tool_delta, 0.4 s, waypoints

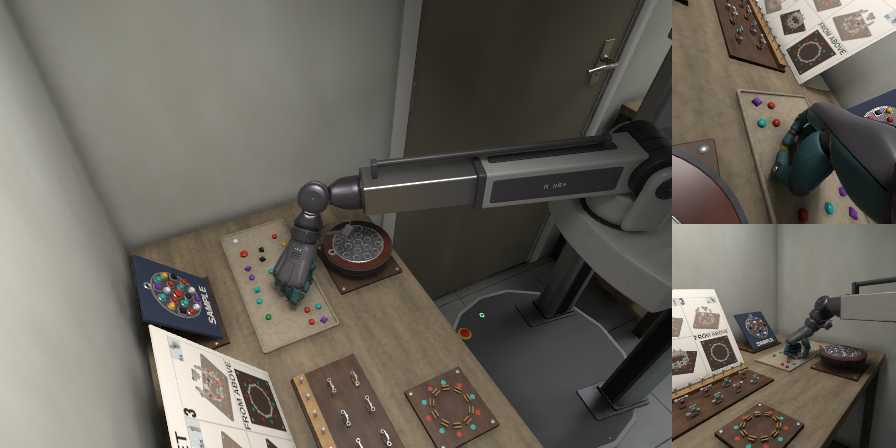R -78 826 623, 0 100 0, -40 0 -92, 0, tips 18 36 104, 20 57 104, 7 34 79, -8 29 71, -18 31 64. Base. Camera 828, 0 69 72, 100 0 0

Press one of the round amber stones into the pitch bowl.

R500499487t500501499i500497498m500500500r500500499l501500501 B500500500
